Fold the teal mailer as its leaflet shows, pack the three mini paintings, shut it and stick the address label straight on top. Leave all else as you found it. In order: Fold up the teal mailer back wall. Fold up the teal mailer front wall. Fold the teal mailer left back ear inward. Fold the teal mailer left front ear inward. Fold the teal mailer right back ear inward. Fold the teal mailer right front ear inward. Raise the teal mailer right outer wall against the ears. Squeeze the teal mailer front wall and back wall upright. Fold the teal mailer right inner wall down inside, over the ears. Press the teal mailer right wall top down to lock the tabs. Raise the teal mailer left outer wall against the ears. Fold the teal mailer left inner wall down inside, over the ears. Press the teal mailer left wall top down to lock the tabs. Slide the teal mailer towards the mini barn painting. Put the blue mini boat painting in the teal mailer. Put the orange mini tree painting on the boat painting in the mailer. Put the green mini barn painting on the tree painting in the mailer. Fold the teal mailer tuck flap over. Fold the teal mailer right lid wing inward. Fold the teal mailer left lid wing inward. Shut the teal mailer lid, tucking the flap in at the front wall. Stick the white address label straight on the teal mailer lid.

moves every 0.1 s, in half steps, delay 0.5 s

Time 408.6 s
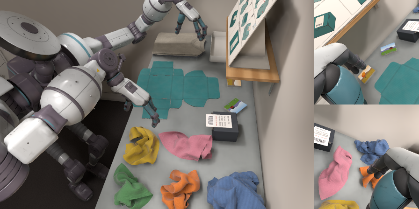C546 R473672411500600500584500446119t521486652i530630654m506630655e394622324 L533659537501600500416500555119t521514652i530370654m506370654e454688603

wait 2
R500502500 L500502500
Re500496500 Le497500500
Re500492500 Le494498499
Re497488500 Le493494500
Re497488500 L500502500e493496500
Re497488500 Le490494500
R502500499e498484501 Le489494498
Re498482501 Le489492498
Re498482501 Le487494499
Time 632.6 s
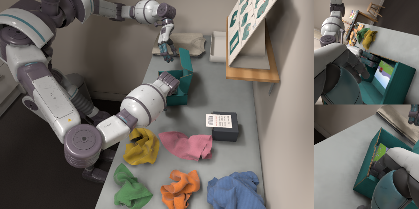C546 R496723474500600495504505600044t521526653i530590655m506591654e431654362 L509692538540584463546516587062t521483653i530401654m506401654e421673649

hold
hold
hold
hold
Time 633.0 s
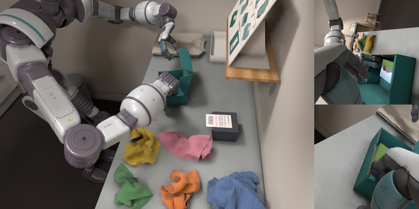C546 R496723474500600495504505600044t521526653i530590655m506591654e431654362 L512690540546574451559515579062t521483653i530401654m506401654e418677648

R497500500
hold
hold
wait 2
R500506500
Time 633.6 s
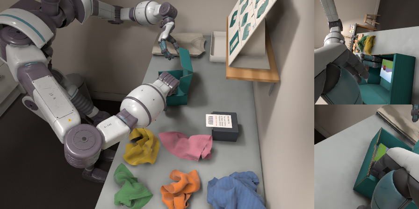C546 R496723474500600495504505600044t521526653i530590655m506591654e431654362 L512690540547574451560514579062t521483653i530401654m506401654e418677648

R500512500
R500516500
R500514500
R500516500
R502518499498500501500
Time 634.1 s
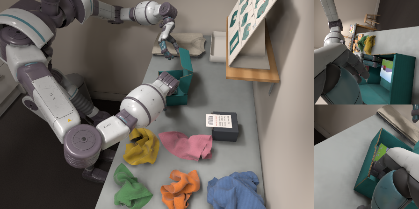C546 R496723474500600495504505600044t521526653i530590655m506591654e430654362 L512690540547574451560514579062t521483653i530401654m506401654e418677648

R500518497i500502501
Ri500503501
Ri500504501m500500501
Ri500505501
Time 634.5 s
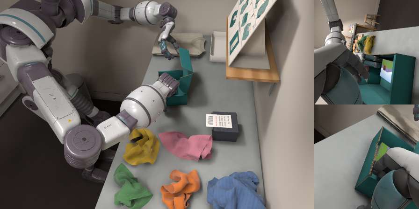C546 R496725474500600496503504600044t521526653i530589654m506591654e430655362 L512690540547574451560514579062t521483653i530401654m506401654e418677648

hold
R499520496i500506502 L510502500
R499522496 L522506499
Ri500507502 L543510498499502498500
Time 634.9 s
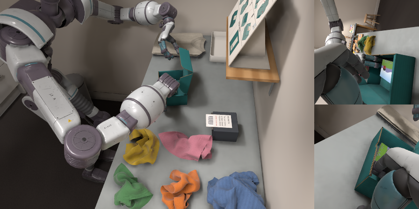C546 R496725475500600497503503600043t521526653i530588654m506590654e430656362 L512690540547574451560514579062t521483653i530401654m506401654e418677648

R499524496 L566514499
Ri501508501 L578516496500504497500
Ri501509501 L573516489500504497500
L555512480500500497500
R499524496i500510502 L533506474502494499500
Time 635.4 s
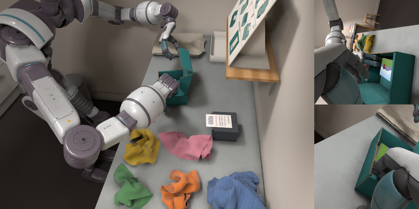C546 R496725475500600497503503600043t521526653i530587654m506590655e430656362 L514690540547574451560514579062t521483653i530401654m506401654e419677647

Rm499500501 L512502472504486499500
Ri500510502 L497498472504476499500
Ri500511502 L488500479507466500500
L484498484507462500500
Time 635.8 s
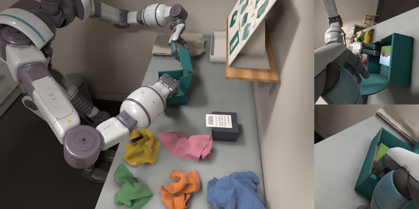C546 R496725475500600497503503600043t521526653i530588654m506590654e430656362 L528693539547572449562514577062t521483653i530401654m506401654e429681640

Ri501512502 L483498487507462500500
L484498484507462500500
L485498486507460500500m500500501
Ri501513501 L484498484507460500500
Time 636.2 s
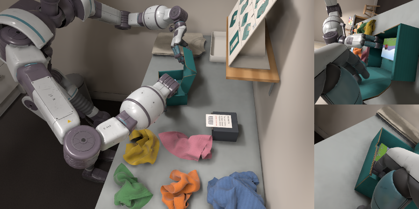C546 R496725475500600498503502600043t521526653i530588654m506590654e430656362 L530694534552574457553512584062t521483653i530401654m506401654e431683638

L480498482507462500500
Ri500514501 L478496476507466500500t501498500
Ri500514502 L475496469506472501500t501497500m500498500
L475496459503480500500t501497500
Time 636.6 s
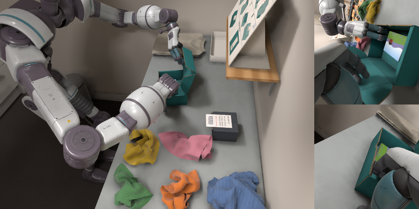C546 R496725475500600497503503600043t521526653i530588654m506590655e430656362 L526693532561576476529506595063t521485653i530401654m506401654e426681642

L481496452503488500500t501496500
Rm500501500 L487498448503494500500e523542446
L499500447501500502500t500496500
L507506445500504503500t500496500
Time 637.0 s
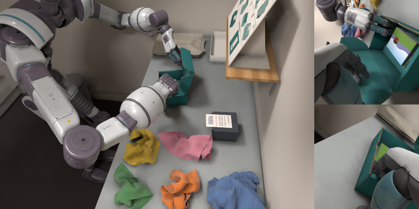C546 R496725475500600497503503600044t521526653i530589654m506590654e430656362 L522692529565576496505502600063t521485653i530401654m506402655e424683640

Ri501511502 L518508450499510508500m500501500
L524510455496516515500t500495500
L531508465492522520500
L535510477489524525500
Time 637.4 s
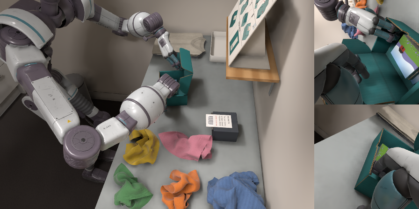C546 R496725474500600498503502600045t521526653i530591654m505590655e430656362 L518691520565576502497500600064t522485653i530401654m506400655e427691632

L535506487489524525500
L533504494492518523500
Ri501510501 L522504496494512516500
L510504500497506507500t498498500
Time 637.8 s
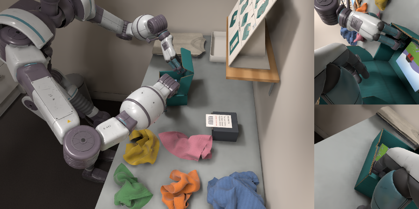C546 R496725474500600498504502600045t521526653i530591655m505591655e430656362 L521692511560580496504502600062t522484653i530401654m506401655e435694624

L496502505499502496500t498499500
L483498510501498484500
L464494521502496476500t498501500
L444490535503494473500t498502500
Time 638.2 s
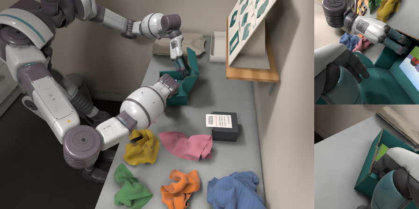C546 R496725474500600498504502600045t521526653i530591655m505591655e430656362 L526693508545588484517509598060t523481653i530401654m506401655e443691621

Ri500509501 L434488552501494474500t498503500e414488572
L435488567500496480500e406472582
L446492569501500487500t500502500e417460580
L466494556501504494500e441456565
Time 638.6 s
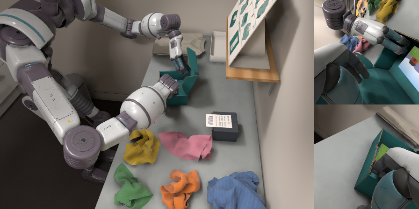C546 R496725474500600498504502600045t521526653i530591655m505591655e430656362 L524693509549585484518508598058t522480653i530401654m506401655e442691622

Rm501500500 L483500534e466470539
Lt501500500
hold
R499526498i500509502m500499500
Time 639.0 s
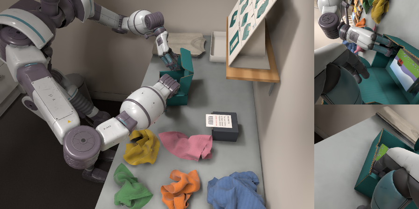C546 R496725474500600498504502600045t521526653i530591654m505591655e430656362 L511689520563576487515505599061t520482653i530401654m506401655e426688635

L503502500
Ri500508502
hold
Rm500501500 L506504501
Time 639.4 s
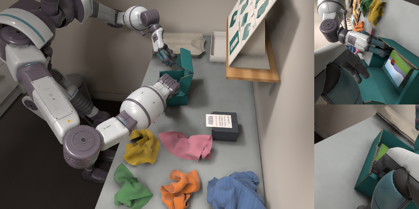C546 R496725474500600498504502600045t521526653i530591654m506591654e430656362 L508689526564576486517504598062t521483653i530401654m506401655e418682644

Ri501509501
L506504501
hold
hold
hold
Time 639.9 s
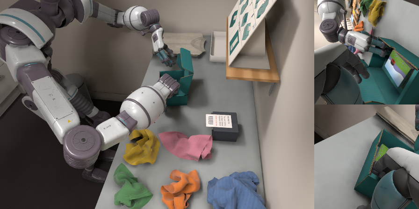C546 R496725475500600498503502600044t521526653i530590655m506590654e430656362 L508689526564576486517504598062t521483653i530401654m506401655e418682644

R498510497t500503500i500499501m500497500 L500504517498502501500t500496500i500503500m500504500
R498488497t500505500i500496500m500495500 L499510536500506503500t500493500i500507500m500507500
R498450501i500494500 L495514565497510507500t500490500i500510500m500510500
R501410504496504498500t500504500i500493499m500495500 L495516582493512515500t500489500i500511500m500511500e453434558
R498386501499508498500t500499500i500499500m500499500e510444483 L500518589490512524500t500490500i500511500m500511500e463444544
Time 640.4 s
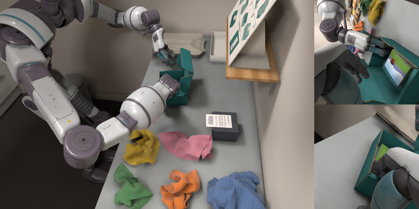C546 R496725475500600498504502600044t521526653i530590654m506591654e430656362 L508689526564576486517504598062t521483653i530401654m506401655e418682644

R493390497500514500500t500506499i500496499m500498499 L513524579489510533500t500490500i500511500m500511500
R493394490500524500500t501515496i500490497m500495498 L537526565489512535500t500490500i500511500m500511500
R489406485500532500500t502525493i500484495m500491497 L558532550487516537500t500489500i500510500m500506500
R488412487502538499500t499496501i500503501m500501501 L570534536487518537500t500496500i500505500m500506500
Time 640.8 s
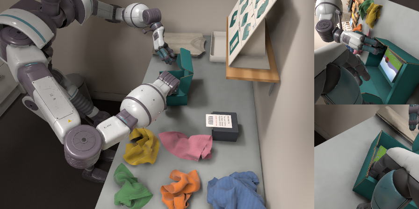C546 R496719474500600496504504600036t522530653i530586655m506586655e430655362 L508691534561577482521506597046t521475653i530409654m506409655e414675650

R489416491503540498500t499494502i500505502m500502501e477458472 L573538526487518537500t500496500i500504500
R494422509503542498500t499485504i500509503m500504502e495460486 L574538511487518537500t500497499i500503499m500502499
R504426526503542498500 L575540495486518535500t501489497i500508498m500504498
R517432547502542499500 L575542481487518534500t500499500i500501500m500501500
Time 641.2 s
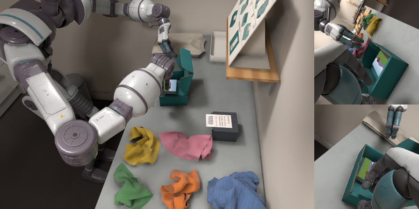C546 R495697473500600495516505599020t522540651i530578653m506582653e430644358 L510696549542586471527519594020t522463654i530423655m506423655e410668656

R524438557502542499500 L575546473489518535500t500495499i500502500m500502500
R526438563503542498500 L572544470490518534500t499504501i500496501m500499501
R527438562503542498500 L566542472491516531500
R530446559502542496500 L551532478492512523500
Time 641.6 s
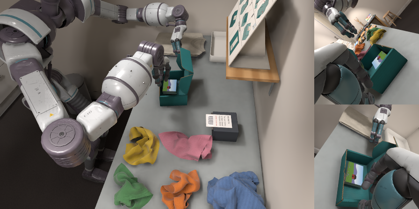C546 R493680473501600497543503590026t522536652i530581654m506583654e427636352 L524702553515589457532536588009t522457653i530428654m506427654e426675646

R538458559502542496500e570476563 L533522484496508515500
R549474558502542496500 L517510493500504507500
R563488556502540496500 L505504496
R571500555502540496500
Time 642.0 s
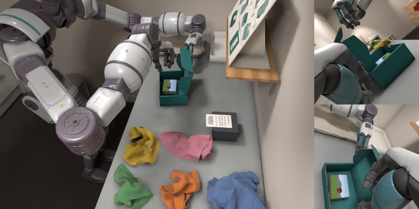C546 R498667485501600498567501574029t522533653i530582654m506583654e437632359 L537711548489585449532552579005t522454653i530430654m506429654e447683626

R576504551502542496500
R579506552502542496500
R576508551500542497500e555494586
R573508551500540497500e550492587
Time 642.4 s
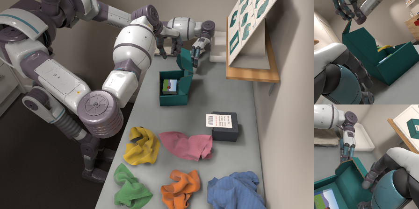C546 R506659496502600499586499551029t522533653i530582654m506583654e451627371 L543714546478581446531558575008t521457653i530428654m506428654e459683613

R568504547502538496500e544494584
R553506536500530497500
R536504523500520497500
R519504509
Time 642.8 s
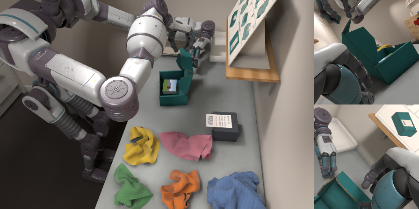C546 R521659507503600500597497525029t522533653i530582654m506583654e463628387 L543714546478582447531557576008t521457653i530428654m506428654e459683613

hold
R500502497499500498500
hold
hold
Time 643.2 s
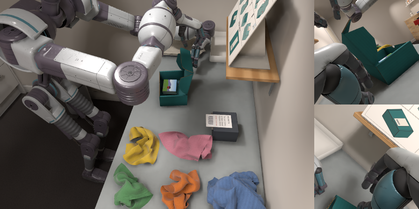C546 R533660516504600500600496502029t522533653i530582654m506583654e471627403 L543714546478582447531557576008t521457653i530428654m506428654e459683613

hold
hold
L497498500
hold
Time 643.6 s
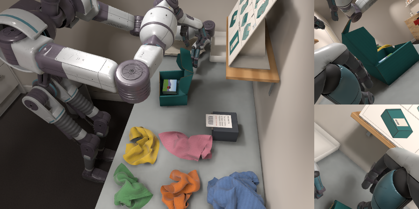C546 R535660516505600500600495499029t522533653i530582654m506583654e472627406 L543714546478582447531557576008t521457653i530428654m506428654e459683613

hold
hold
R497510500
R494520502 L499500498
R488538501500500503500 L497502490
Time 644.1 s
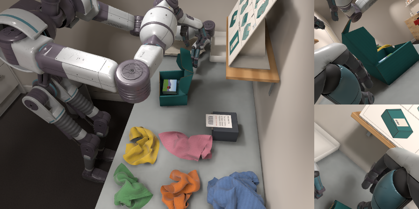C546 R535660516505600500600495499029t522533653i530582654m506583654e472627406 L543714546478582447531557576008t521457653i530428654m506428654e459683613

R482548503501500504500 L495504479
R474556501501500509500e494526495 L490508463
R466552500501500512500 L486510446
R456546500499500513500 L483510436
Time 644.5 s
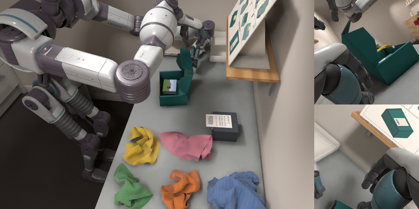C546 R535661516505600500600495499029t522533653i530582654m506583654e472627406 L542714546478582447531557576008t521457653i530428654m506428654e459683614

R448542500499500513500 L482510434e494516485
R444536501500500510500t499500501 L482510437e493514487
R441536500 L480510441
R438538500 L478510449
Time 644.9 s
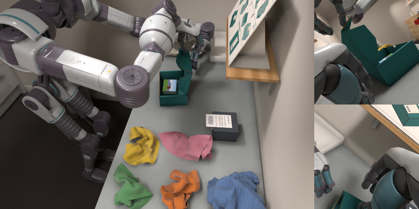C546 R531671517501600500600499499029t522533653i530582654m506583654e471632406 L541715540478582447531557576008t521457653i530428654m506428654e459684613

R440540499499500496500t499500500 L480506458
R443542499499500486500e487524485 L485504472
R446544500499500474500 L489502481
R451546501498498467500m499499500 L494502492
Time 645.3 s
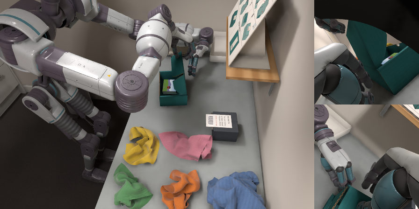C546 R520678517494600500600506499029t522533653i530582654m506583654e470636404 L537717527478582447531557576008t521457653i530428654m506428654e458688609

R454548501498498462500m499498500 L498500497
R461550501499500461500m500497500
R466550500498500460500t501502500i500497500e487536502
R468552501500500458500i500496500m500495499e489534505
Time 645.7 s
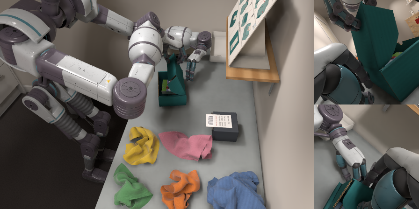C546 R509685516500600500600500499031t521533654i530584655m506584655e467642402 L534718520478582447531557576008t521457653i530428654m506428654e456691607

R470548499500500458500e491534511
R473546500499500461500t501502499i499496499m500495498e491538514
R478542501499500464500t501502499e493536517
R484536502499500471500e494528516
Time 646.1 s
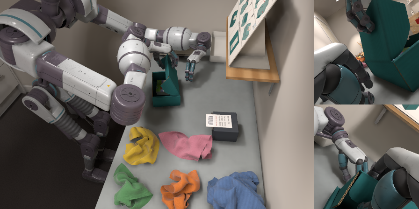C546 R501692516526597500597474500033t520532654i530585655m505586655e465648400 L533718519478582447531557576008t521457653i530428654m506428654e455691607

R488528501500500480500i500499500m500499500e497522512
R496520501499500488500m500502501
Ri501501500
Rm500502501
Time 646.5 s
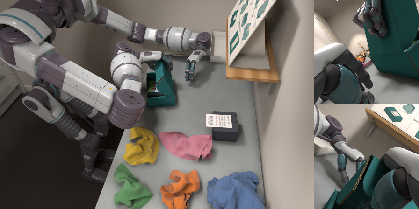C546 R497700516551586500586449500029t521533653i530582655m505583654e463655402 L533718519478582447531557576008t521457653i530428654m506428654e455691607

Rm500502500
Rt500499500i500501500
hold
Rt500499501
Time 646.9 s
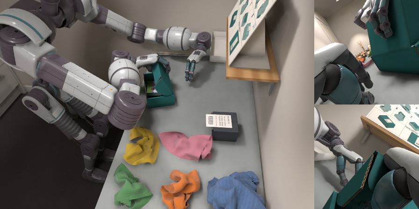C546 R495702517560580501580440499026t522534653i529581654m506581654e462658404 L533718519478582447531557576008t521457653i530428654m506428654e455691607

Rm501500501 L503500500
Rt500502500i500499500m500499500
Rt501507498i500496499m500498499
Rt501509498i500495499 L502500499
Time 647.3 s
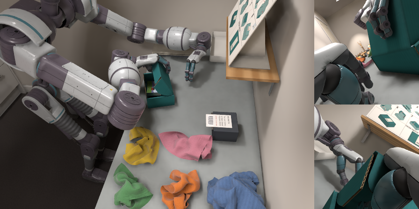C546 R495702517559581501581441499029t522534653i530583654m506583654e462658403 L533718519478582447531557576008t521457653i530428654m506428654e455691607

Rt500505499i500497500
Rt500503500i500498500
Ri500499500
Rt500505499i500497499m500498500 L506492505500498500500t500503500i500496500m500496500
R500514500t501509498i500495499 L514480512501494502500t500507500i500493500m500492500
R497510500t501508498 L522464521504488502500t500510500i500490500m500490500
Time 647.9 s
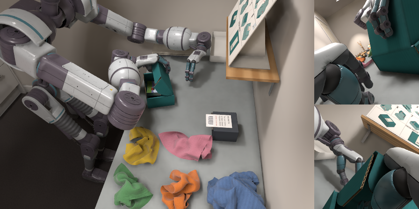C546 R495702517559581501581441499024t522537652i530581654m506582654e462658403 L533718519478582447531557576008t521457653i530428654m506428654e455691607

R497506500t500505499i500497499 L530452528508480504500
R497502500t500501500i499500500 L533446533511472505500
R499496498t500499501i500501500m500500499 L532448531512466503500
R506494498498502494500t500498501i500502501m500501500 L524454527512462503500e476476556
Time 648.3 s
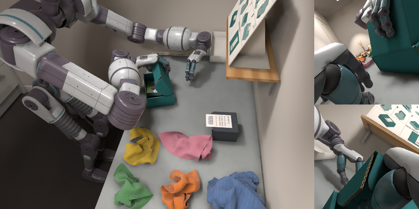C546 R495702517559581501581441498021t522539652i530579654m506581654e462658403 L534717519479582447530557576011t521458653i530426654m506426654e455691607

R518494497498506494500t500499500i500502500 L518456522514460505500
R531496495499508496500e506494508 L512456521514460505500
R541498492499510498500t500501500i500501500e506492508 L508454519514460505500
R548498488499512498500t500504499i500498500e505494506 L504452516512460503500
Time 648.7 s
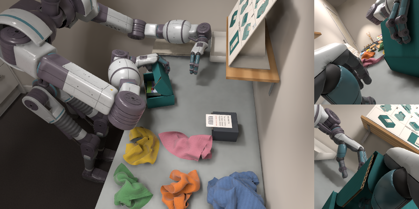C546 R495702516560580501580440499017t522541651i530577653m506580654e462658403 L540708525484584449516553583029t521467653i530417654m506418655e455688612

R548500488499512498500t501509498i500495499m500498499e503500508 L502450516512460503500
R549502489500512497500t501511497i500494498e504502509 L499452516512460506500
R549504489502514499500t501510498i500494499m500496499e505500511 L502450516512460506500
R549502489500514500500t500507499i500497500m500498500 L502452516514460505500
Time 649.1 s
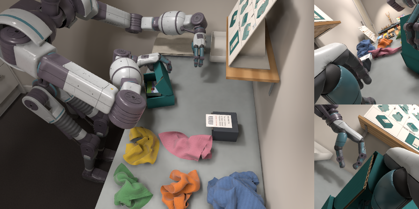C546 R499701516561579498579439496022t522538652i530580653m506581654e462658404 L544699530494589455491545589029t521467653i530417654m506418655e451682623

R546500489499512498500i500499500 L502450516514460505500
R539502492499510498500t500502500i500501500m500501501 L501452514514462505500
R526500496499508498500t500499501i500503501m500502501 L501450512514462505500
R518500497i500501500m500501500 L498448511514460505500
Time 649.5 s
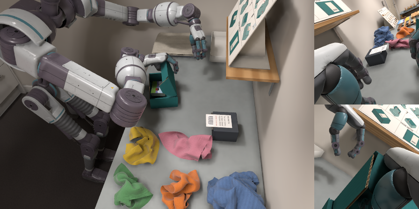C546 R508700513561579492578439489015t522542651i530576652m506579653e463657406 L544689533502593462465536587029t521467653i530417654m506418655e446675634

Rt500501500i500498500m500499500 L496448508514460505500
Rt500502499i500498499m500499499 L494448505514460505500
Rt501502499i500499500m500500499 L492450503514460505500
Rt501501499i500501500m500502500 L494450502514462505500
